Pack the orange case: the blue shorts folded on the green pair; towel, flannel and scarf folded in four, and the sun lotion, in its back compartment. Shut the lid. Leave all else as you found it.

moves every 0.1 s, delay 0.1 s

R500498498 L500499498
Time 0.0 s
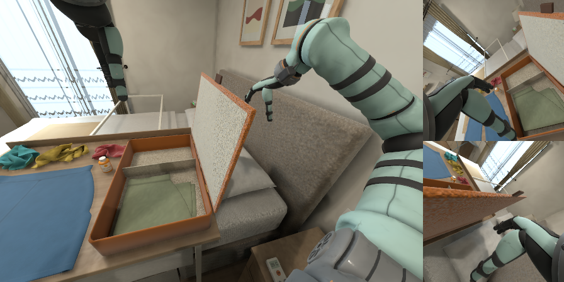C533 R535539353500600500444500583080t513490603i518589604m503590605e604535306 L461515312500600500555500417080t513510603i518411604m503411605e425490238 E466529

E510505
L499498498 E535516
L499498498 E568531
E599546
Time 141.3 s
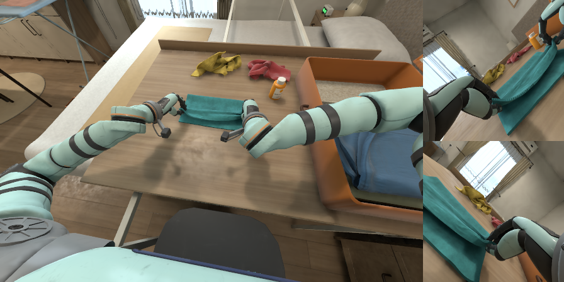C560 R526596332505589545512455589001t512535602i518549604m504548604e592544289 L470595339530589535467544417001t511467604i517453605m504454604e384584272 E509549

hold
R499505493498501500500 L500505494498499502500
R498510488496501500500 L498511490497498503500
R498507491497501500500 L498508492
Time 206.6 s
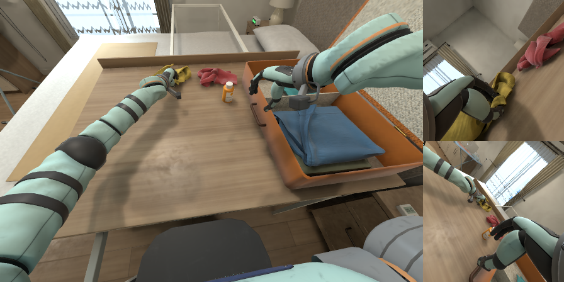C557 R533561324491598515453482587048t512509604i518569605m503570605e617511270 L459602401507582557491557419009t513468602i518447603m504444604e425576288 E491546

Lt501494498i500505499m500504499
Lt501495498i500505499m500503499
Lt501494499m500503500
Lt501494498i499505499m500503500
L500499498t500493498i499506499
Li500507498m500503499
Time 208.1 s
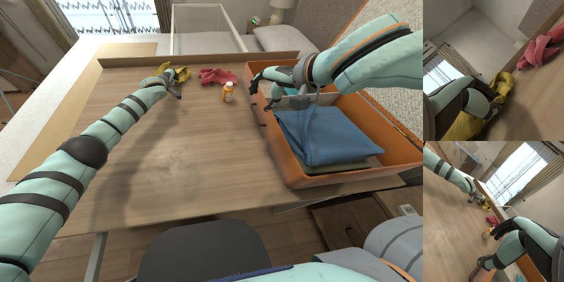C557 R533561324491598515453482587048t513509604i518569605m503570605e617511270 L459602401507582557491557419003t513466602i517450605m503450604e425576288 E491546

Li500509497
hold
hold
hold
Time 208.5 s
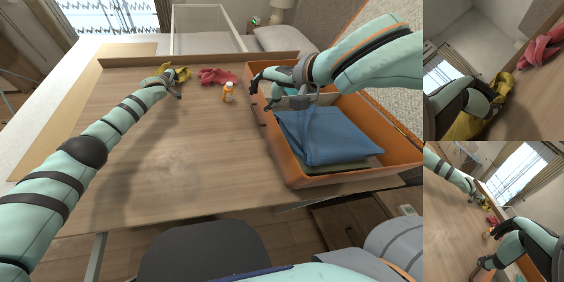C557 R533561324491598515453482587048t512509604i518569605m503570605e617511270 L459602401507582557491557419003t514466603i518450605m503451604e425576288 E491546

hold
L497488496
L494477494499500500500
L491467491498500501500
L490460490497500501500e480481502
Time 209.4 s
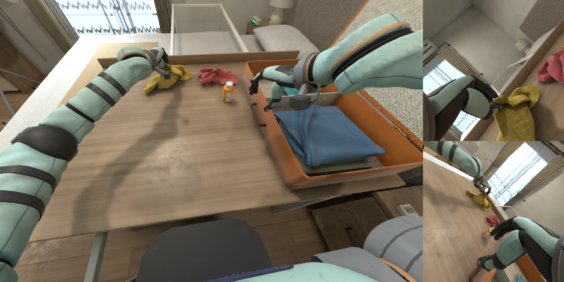C557 R533561324491598515453482587048t512509604i518569605m503570605e617511270 L453578395506585553490553416003t514466603i518450605m503451604e413566288 E491546

L492456490497500500500
L492456490498500500500
L492456489498500500500
L493456488497500501500m500503499
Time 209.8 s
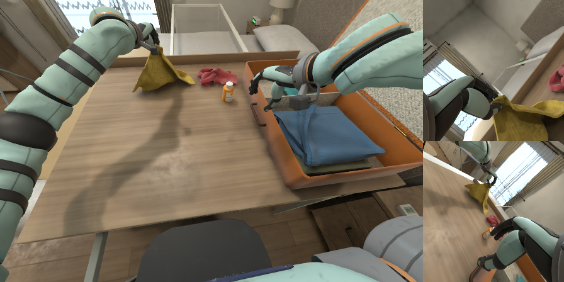C557 R533561324491598515453482587048t512509604i518569605m503570605e617511270 L449557391506587549490550414003t514466603i518450605m503451604e408555289 E491546

L494457488497500501500
L494457487497500500500
L495457485497500500500t501489496e498473500
L496457484497500500500
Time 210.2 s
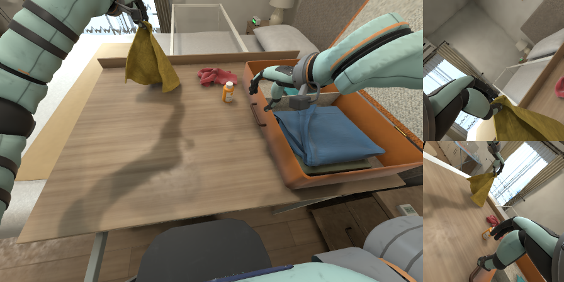C557 R533561324491598515453482587048t512509604i518569605m503570605e617511270 L447538385505589545490546412002t514466603i518451605m503451604e407543288 E491546

L497458482497500500500
L497458480497500501500m501503499
L498460479497500501500
L498460478498500500500i499509497
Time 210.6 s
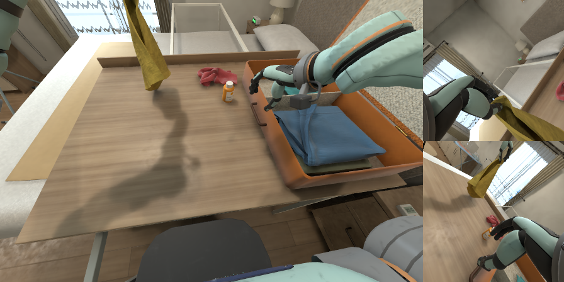C557 R533561324491598515453482587048t512509604i518569605m503570605e617511270 L446521377504591541490541410002t514466603i518450605m504452605e407532287 E491546

L498460477497500500500
L499463477497500500500t500488496
L500471481498500500500
L499479486i500509497m500504499
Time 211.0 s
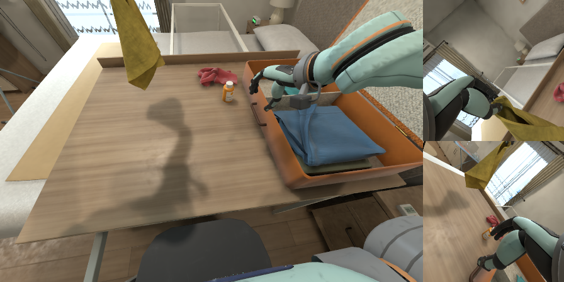C557 R533561324491598515453482587048t512509604i518569605m503570605e617511270 L446506368504592538490538408002t514466603i517450605m504452605e407523286 E491546

L499489493499500500500t501488495m500504498
L500496497i500510496
Lt501487495
Lm500504498
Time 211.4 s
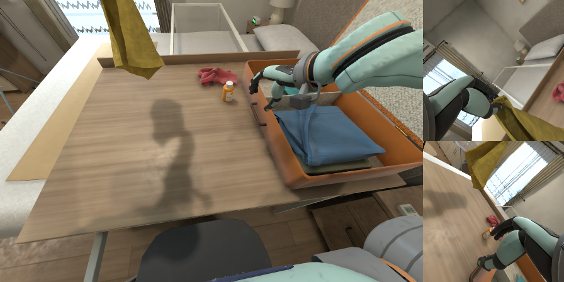C557 R533561324491598515453482587048t513509604i518569605m503570605e617511270 L446503367504593537490537408002t514466603i518451605m504452605e408521285 E491546

hold
hold
hold
hold
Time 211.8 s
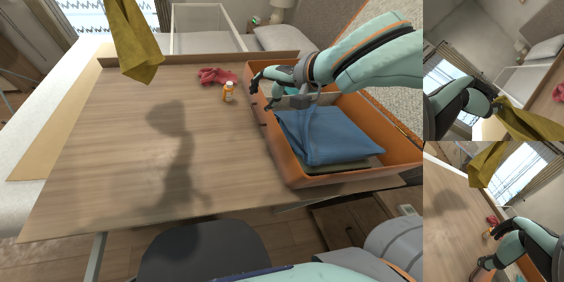C557 R533561324491598515453482587048t512509604i518569605m503570605e617511270 L446503367504593537490537408002t514466603i518450605m504452605e408521285 E491546

hold
hold
hold
hold
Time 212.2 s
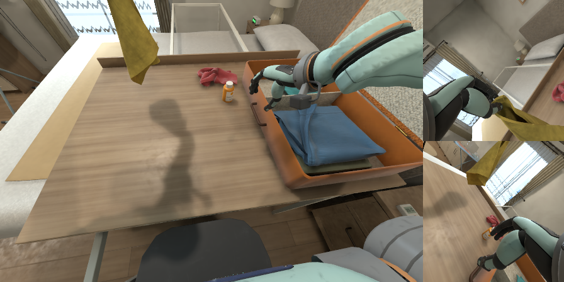C557 R533561324491598515453482587048t513509604i518569605m503570605e617511270 L446503367504593537490537408002t514466603i518450605m504452604e408521285 E491546

hold
hold
hold
hold
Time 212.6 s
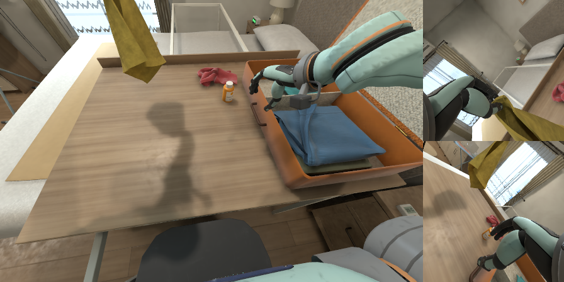C557 R533561324491598515453482587048t513509604i518569605m503570605e617511270 L446503367504593537490537408002t514466603i518450605m504452604e408521285 E491546

hold
hold
hold
hold
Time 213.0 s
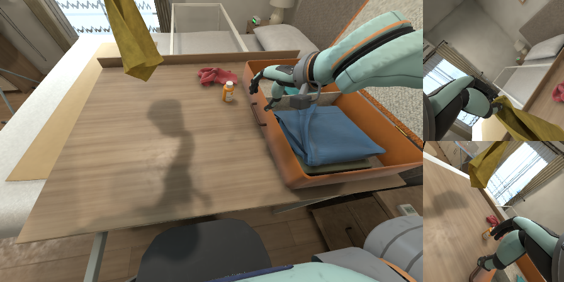C557 R533561324491598515453482587048t512509604i518569605m503570605e617511270 L446503367504593537490537408002t514466603i518450605m504452604e408521285 E491546

hold
hold
hold
hold
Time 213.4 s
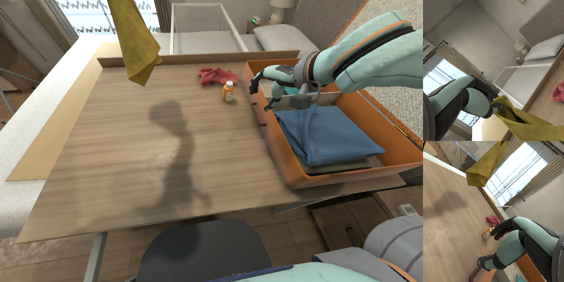C557 R533561324491598515453482587048t512509604i518569605m503570605e617511270 L446503367504593537490537408002t514466603i518450605m504452604e408521285 E491546

hold
hold
hold
hold
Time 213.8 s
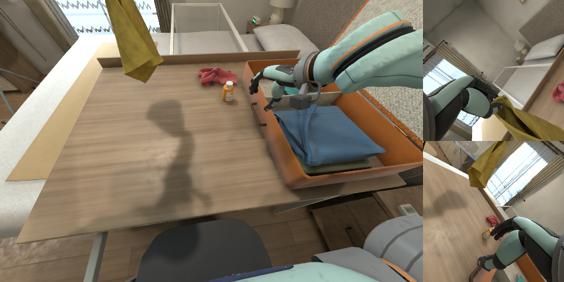C557 R533561324491598515453482587048t513509604i518569605m503570605e617511270 L446503367504593537490537408002t514466603i518450605m504452604e408521285 E491546

hold
hold
hold
hold
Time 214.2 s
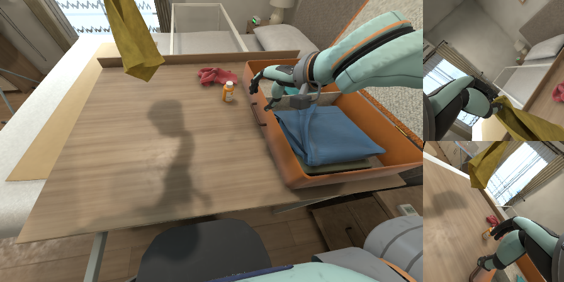C557 R533561324491598515453482587048t512509604i518569605m503570605e617511270 L446503367504593537490537408002t514466603i518450605m504452604e408521285 E491546

hold
hold
hold
hold
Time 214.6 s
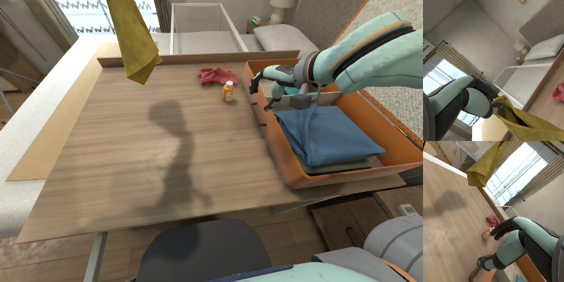C557 R533561324491598515453482587048t512509604i518569605m503570605e617511270 L446503367504593537490537408002t514466603i518450605m504452604e408521285 E491546

hold
hold
hold
hold
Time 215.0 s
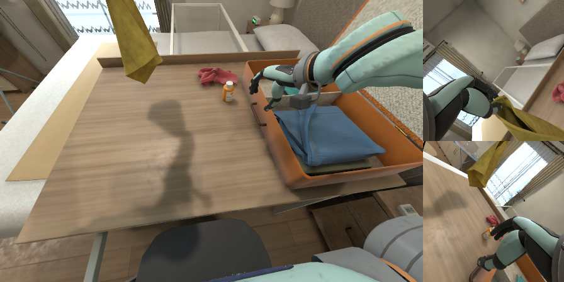C557 R533561324491598515453482587048t512509604i518569605m503570605e617511270 L446503367504593537490537408002t514466603i518450605m504452604e408521285 E491546

hold
hold
hold
hold
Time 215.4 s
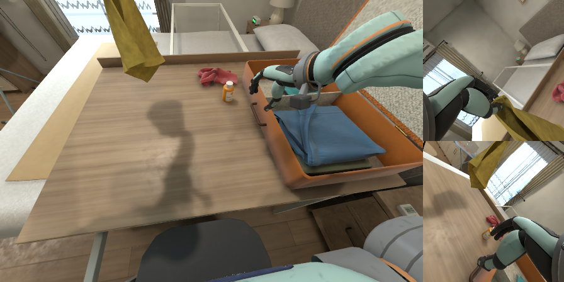C557 R533561324491598515453482587048t513509604i518569605m503570605e617511270 L446503367504593537490537408002t514466603i518450605m504452604e408521285 E491546

hold
hold
hold
hold
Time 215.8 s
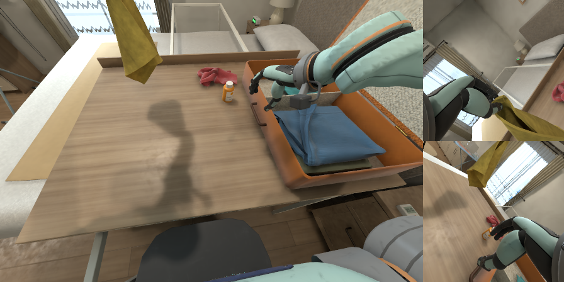C557 R533561324491598515453482587048t512509604i518569605m503570605e617511270 L446503367504593537490537408002t514466603i518450605m504452604e408521285 E491546

hold
hold
hold
hold
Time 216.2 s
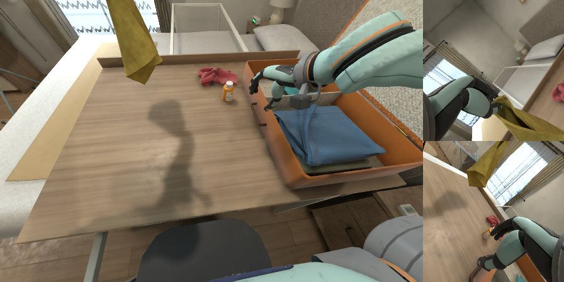C557 R533561324491598515453482587048t513509604i518569605m503570605e617511270 L446503367504593537490537408002t514466603i518450605m504452604e408521285 E491546

hold
hold
hold
hold
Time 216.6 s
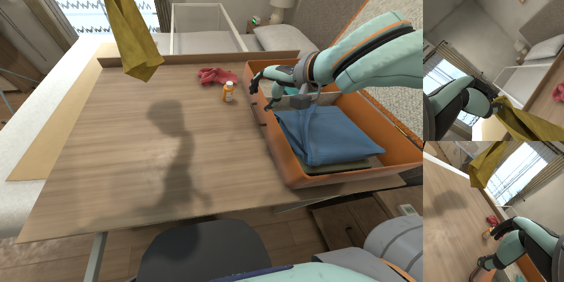C557 R533561324491598515453482587048t512509604i518569605m503570605e617511270 L446503367504593537490537408002t514466603i518450605m504452604e408521285 E491546

hold
hold
hold
hold
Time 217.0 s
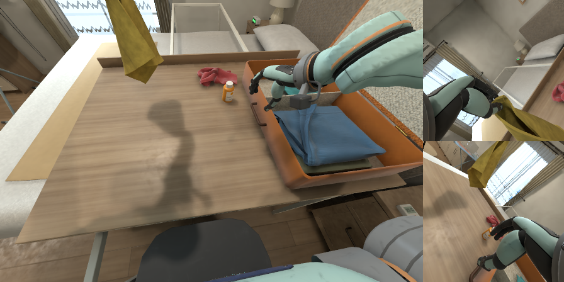C557 R533561324491598515453482587048t512509604i518569605m503570605e617511270 L446503367504593537490537408002t514466603i518450605m504452604e408521285 E491546

hold
hold
hold
hold
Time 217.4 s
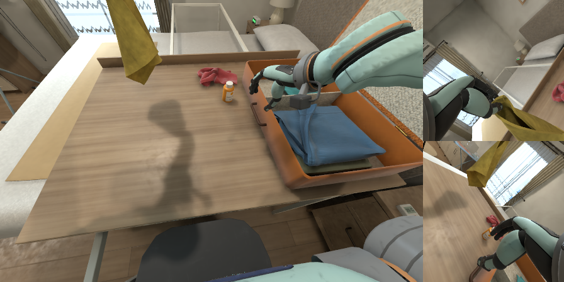C557 R533561324491598515453482587048t513509604i518569605m503570605e617511270 L446503367504593537490537408002t514466603i518450605m504452604e408521285 E491546

hold
hold
hold
hold
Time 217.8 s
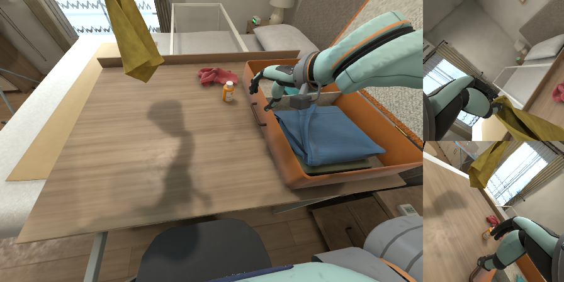C557 R533561324491598515453482587048t512509604i518569605m503570605e617511270 L446503367504593537490537408002t514466603i518450605m504452604e408521285 E491546

hold
hold
hold
hold
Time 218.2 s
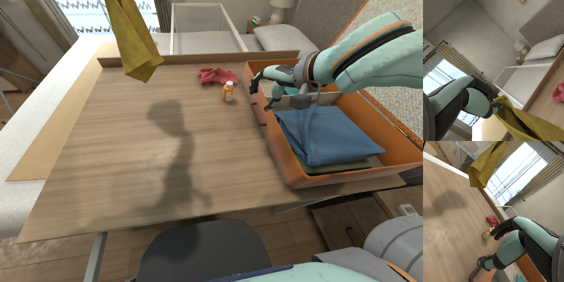C557 R533561324491598515453482587048t512509604i518569605m503570605e617511270 L446503367504593537490537408002t514466603i518450605m504452604e408521285 E491546

hold
hold
hold
hold
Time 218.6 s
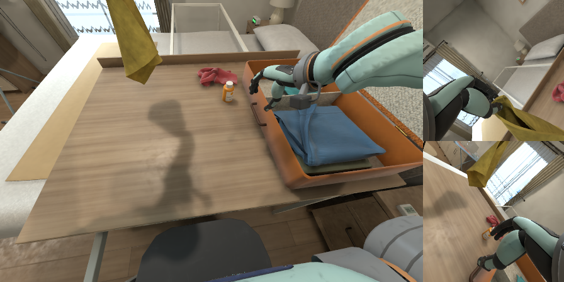C557 R533561324491598515453482587048t512509604i518569605m503570605e617511270 L446503367504593537490537408002t514466603i518450605m504452604e408521285 E491546

hold
hold
hold
hold
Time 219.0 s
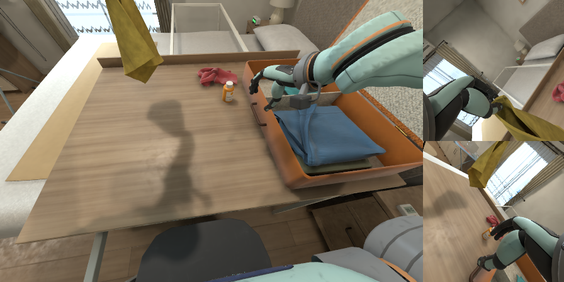C557 R533561324491598515453482587048t512509604i518569605m503570605e617511270 L446503367504593537490537408002t514466603i518450605m504452604e408521285 E491546

hold
hold
hold
hold
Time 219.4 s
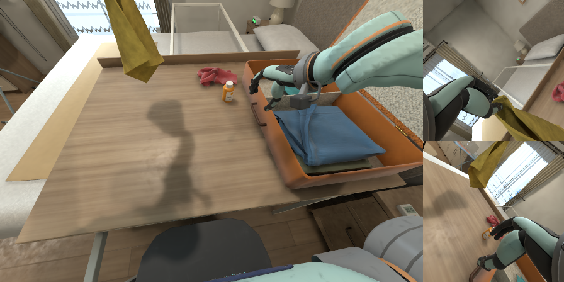C557 R533561324491598515453482587048t512509604i518569605m503570605e617511270 L446503367504593537490537408002t514466603i518450605m504452604e408521285 E491546

hold
hold
hold
hold
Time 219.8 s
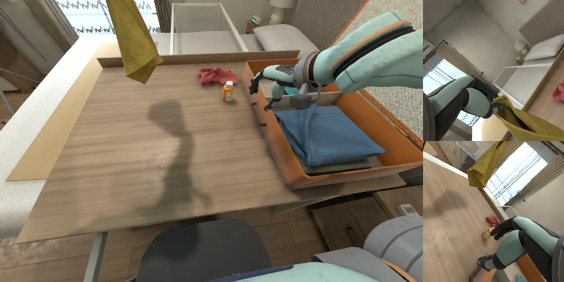C557 R533561324491598515453482587048t513509604i518569605m503570605e617511270 L446503367504593537490537408002t514466603i518450605m504452604e408521285 E491546

hold
hold
hold
hold
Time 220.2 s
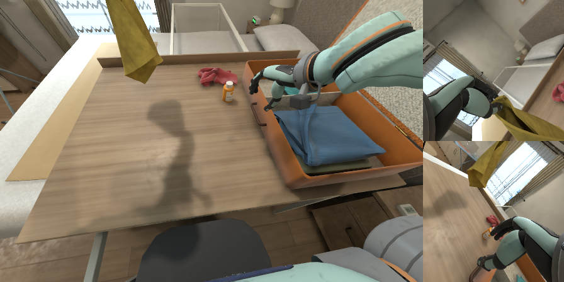C557 R533561324491598515453482587048t512509604i518569605m503570605e617511270 L446503367504593537490537408002t514466603i518450605m504452604e408521285 E491546

hold
hold
hold
hold
